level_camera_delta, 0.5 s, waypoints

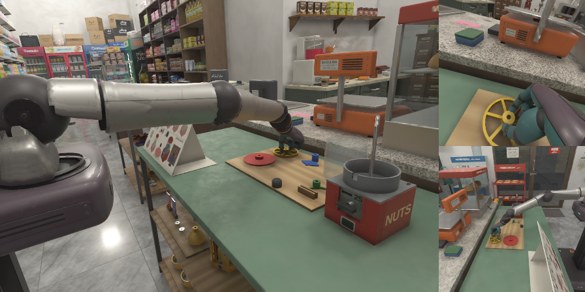R 250 358 996, -14 92 37, 93 0 36, 10, tips 15 28 124, 15 63 125, 6 44 72, -10 40 64, -21 39 58. Base. Camera 391, -2 31 95, 100 7 0

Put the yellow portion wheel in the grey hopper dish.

R501457500500500500490t501509498i501492498m500500494r500500494l501501496 B500500500
